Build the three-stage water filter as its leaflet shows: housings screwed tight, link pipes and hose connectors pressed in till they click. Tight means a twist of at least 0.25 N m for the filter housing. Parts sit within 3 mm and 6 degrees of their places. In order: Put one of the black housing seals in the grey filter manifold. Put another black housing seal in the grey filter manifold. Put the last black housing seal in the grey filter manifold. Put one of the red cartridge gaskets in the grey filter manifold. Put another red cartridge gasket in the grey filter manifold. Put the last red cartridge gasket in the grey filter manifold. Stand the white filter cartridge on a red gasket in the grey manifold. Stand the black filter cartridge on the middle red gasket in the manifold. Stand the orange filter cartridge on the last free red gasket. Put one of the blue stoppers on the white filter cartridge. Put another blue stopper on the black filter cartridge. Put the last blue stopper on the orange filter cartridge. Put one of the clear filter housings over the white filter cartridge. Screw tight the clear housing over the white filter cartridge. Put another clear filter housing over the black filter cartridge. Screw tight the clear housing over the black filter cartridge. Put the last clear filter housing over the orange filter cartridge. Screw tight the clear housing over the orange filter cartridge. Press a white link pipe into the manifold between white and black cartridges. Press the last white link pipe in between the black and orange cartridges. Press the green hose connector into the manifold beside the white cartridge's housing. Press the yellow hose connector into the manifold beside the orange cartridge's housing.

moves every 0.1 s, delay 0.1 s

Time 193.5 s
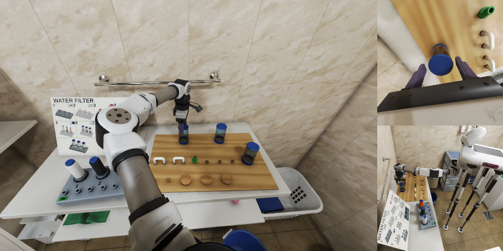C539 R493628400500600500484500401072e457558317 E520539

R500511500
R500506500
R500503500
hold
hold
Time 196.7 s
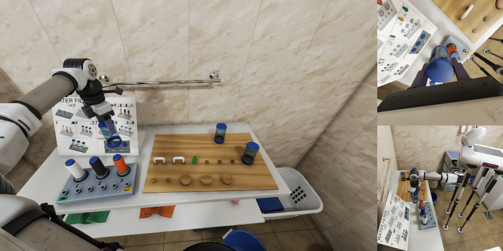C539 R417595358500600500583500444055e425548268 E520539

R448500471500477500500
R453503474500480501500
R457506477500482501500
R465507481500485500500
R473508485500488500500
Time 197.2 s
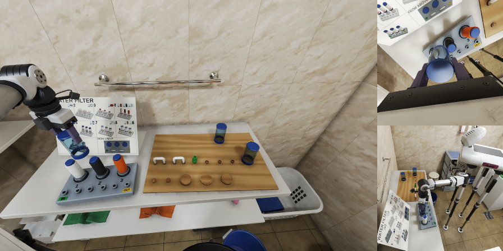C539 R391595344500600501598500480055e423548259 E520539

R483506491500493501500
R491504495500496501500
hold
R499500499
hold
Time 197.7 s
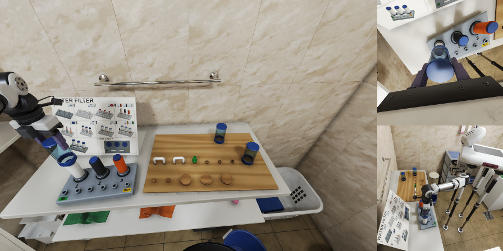C539 R382598339500600501600501493055e422550257 E520539

hold
R499501501500496500500
R498502502500492500500
R498502502500490500500
R499503501500491500500
R499508500500495500500
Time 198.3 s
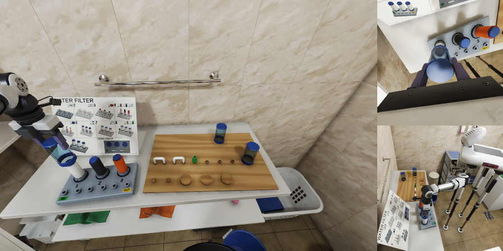C539 R381599339500600501600500503055e422550258 E520539

R500515500
R500523500
R500528500
R500529500
R500527500
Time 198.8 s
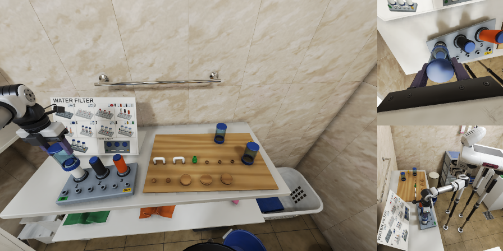C539 R381608340500600501600500507055e421554257 E520539

R501523499
R500518500
R500511500
R501506500
R500502500
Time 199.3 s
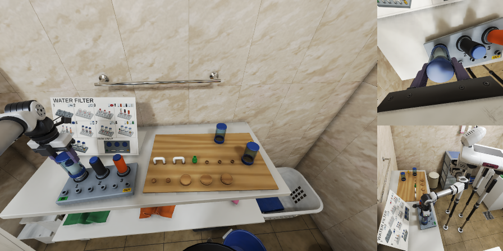C539 R381619340500600501600500507055e419559256 E520539

hold
R500500500
hold
hold
R500504499
R501508499500501500500
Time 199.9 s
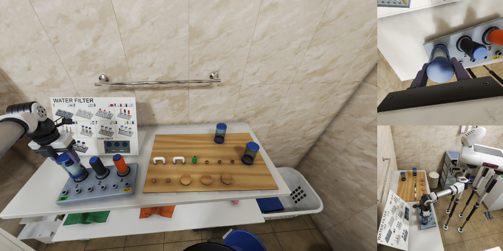C539 R381620339499600501600500507055e419559256 E520539

R501511499
R500510500500501501500
R500507500
R500503500
hold
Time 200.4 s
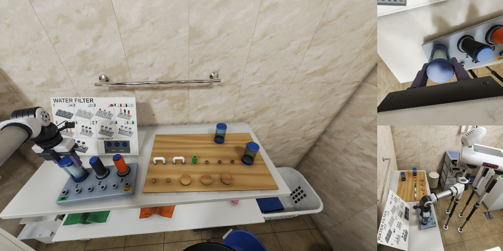C539 R381624339499600501600501506055e418561255 E520539

R500503501500500500500
Re499505500
hold
hold
R500503500500523500500
R500503501500546500500
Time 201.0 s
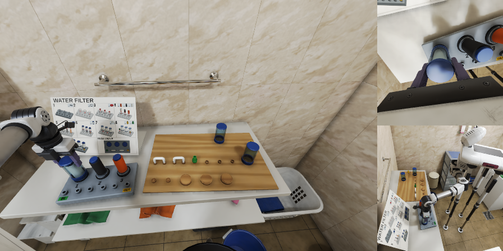C539 R381624339499600501600501503055e418561255 E520539

R500503501500557500500
R500503501500557500500
R500503500500558500500
R501503500500558500500
R501502500500558500500
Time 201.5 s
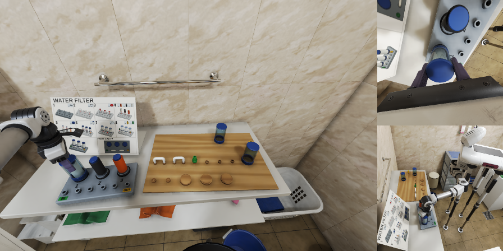C539 R381624339499600501555501417055e418564255 E520539

R501502500500557500500
R501502500500557501500
R501502500500558501500
R501502500500558500500
R501502500500558500500
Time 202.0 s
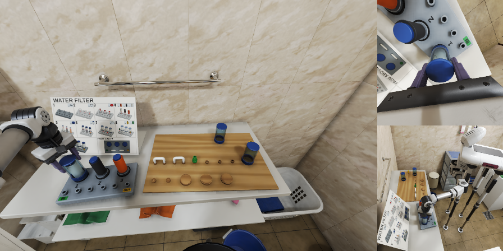C539 R381624339499600501456501410055e417567255 E520539

R501502499500558500500
R501502499500558500500
R500502499500557501500
R500502499500557501500
R500502499500558501500
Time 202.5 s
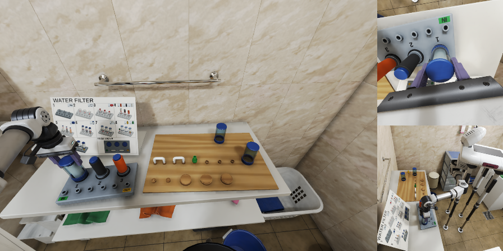C539 R381624339499600501400499491055e417569255 E520539

R500501499500558501500
R500501499500557501500
R500501499500557501500
R499501499500557501500
R499501499500557501500
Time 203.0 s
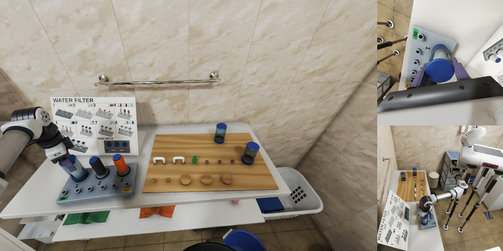C539 R382624339500600501442499582055e417571255 E520539

R499501500500557501500
R499501500500557501500
R499501500500557501500
R499501500500553501500
R499501500500534501500
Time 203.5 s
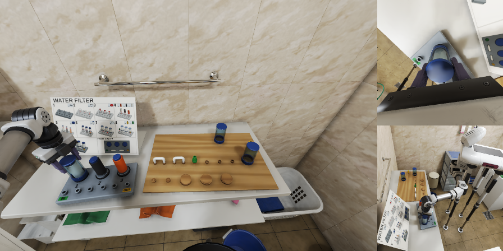C539 R381625339500600501541500591055e416572255 E520539

R499501500501513501500
hold
hold
R499501501500500500514
R499501501500500500510
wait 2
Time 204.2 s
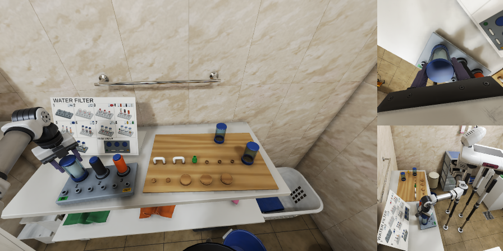C539 R381625339499600501559500581055e416572255 E520539

hold
hold
R500500500500496500500
R500500500500477500500
R500500500500456500500
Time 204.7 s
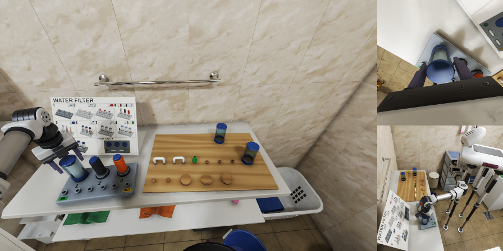C539 R381625339499600501557500582065e416572255 E520539

R501499500500445500500
R500499500501443500500
R500500500501443500500
R500501500500444500500e500501499
R501500500500444500500
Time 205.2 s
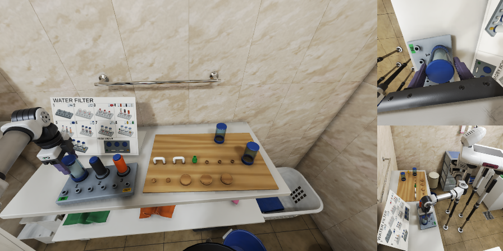C539 R381625339499600501469498595065e417571254 E520539

R501500500500443500500
R500500500500443500500
R500500500500443500500
R500500500501443500500
R500500500501443500500
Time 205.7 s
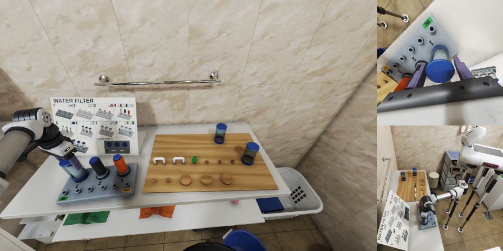C539 R381625339499600501402499522065e417570255 E520539

R500500500500443500500
R500500500500443500500
R500500500500443500500
R500500500500444500500
R500500500500444500500
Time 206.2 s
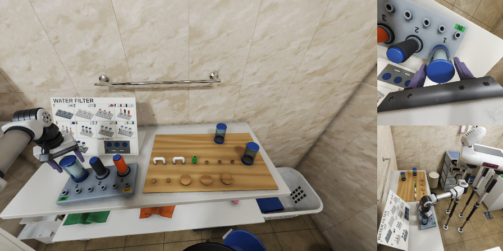C539 R381625339499600501432500427065e417568255 E520539

R500500500501443500500
R500500500501443500500
R500500500500443500500
R500500500500443500500e500498503
R500500500500447500500
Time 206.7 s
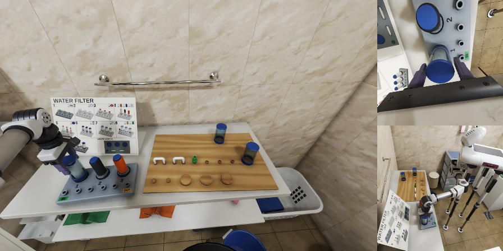C539 R381625339499600501528501404065e417565255 E520539

R500500500500466500500
hold
hold
R500500500500500500483
hold
hold
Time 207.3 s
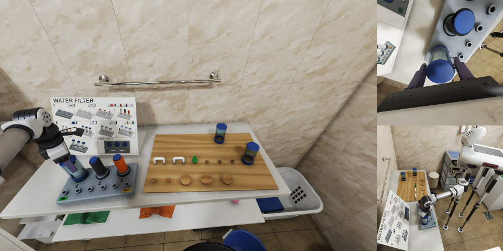C539 R381625339499600501571502430065e418565255 E520539

hold
hold
hold
R500500500500504500500
R500500500500523500490
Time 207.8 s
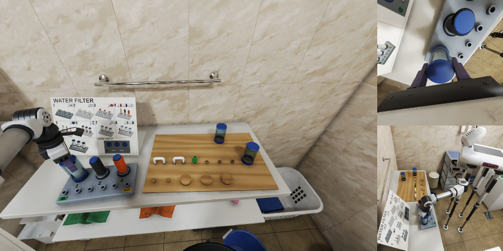C539 R381625339499600501571502429056e418565255 E520539

R500500500500544500500
R500500500500555500500
R500500500500557500500
R500500500500558500500
R500500500500558500500
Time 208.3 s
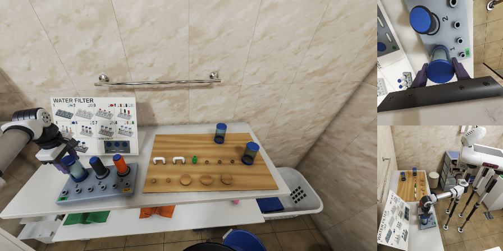C539 R381625339499600501495501400055e417567255 E520539

R500500501500557500500
R500500501500557500500
R500500501500557500500
R500500501500557501500
R500500501500557501500
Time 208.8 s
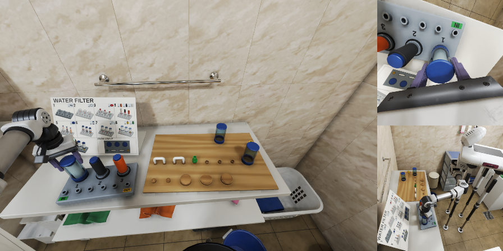C539 R381625339499600501411500454055e417569254 E520539

R500500501500558501500
R500500501500558501500
R500500501500557501500
R500500501500557501500
R500500501500557501500
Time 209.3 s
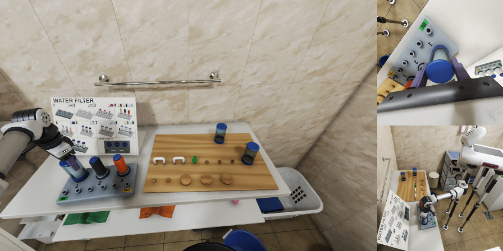C539 R381625339500600501415499553055e417571255 E520539

R500500501500557501500
R500500501500558501500
R500500501500558501500
R500500501501557501500
R500500501501557501500
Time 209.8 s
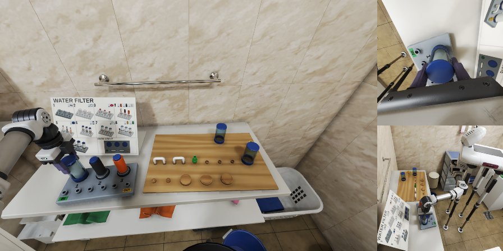C539 R381625339500600501504499600055e416572255 E520539

R501500501501554501500
R501500501501534501500
R500500501501513500500
hold
hold
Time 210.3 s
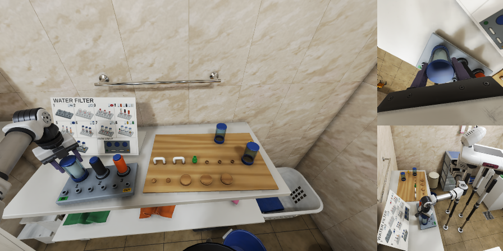C539 R381625339499600501561500579055e416573255 E520539

R501500500501500500514
R501500500501500500510
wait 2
R500500500
hold
R499500500500496500500
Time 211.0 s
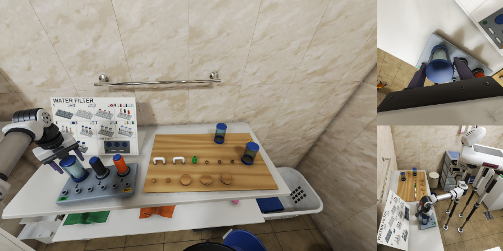C539 R382625339499600501561499579065e416573254 E520539

R500500500500476500500
R500500500500455500500
R500500500500445500500
R499500500500443500500
R500500500500443500500e500501500
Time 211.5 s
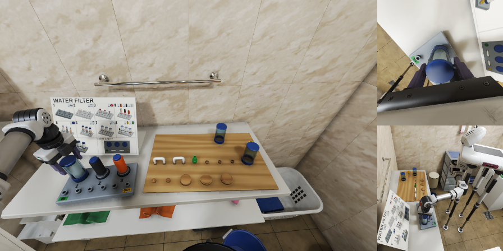C539 R381625339499600501512499599065e416572254 E520539

R500500500500443500500
R500500500501443500500
R500500500501443500500
R500500500500443500500
R500500500500443499500
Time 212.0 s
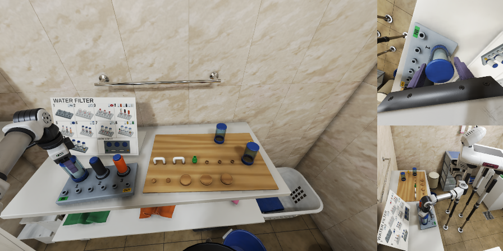C539 R381626339499600501421498561065e416571254 E520539

R500500500500443500500
R500500499500443500500
R500500500500443500500
R500500500501443500500
R500500500501443500500
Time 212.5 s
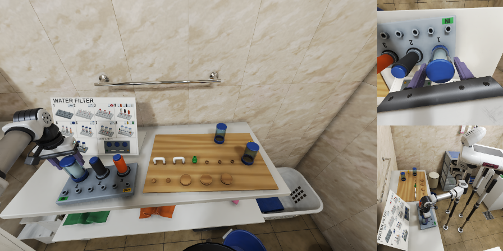C539 R381626339499600501407499462065e417570255 E520539

R500500500500442500500
R500500500500442500500
R500500500500443500500
R500500499500443500500
R500500500500443500500
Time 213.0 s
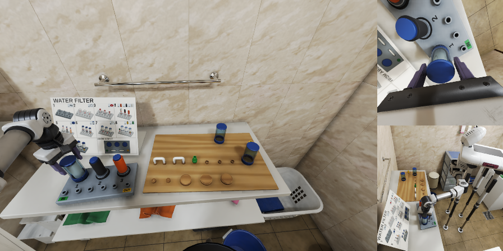C539 R381626339499600501486501401065e417567255 E520539

R501500500500443500500
R500500500500447500500e500500501
R500500500500466500500
R500500500500487500500
hold
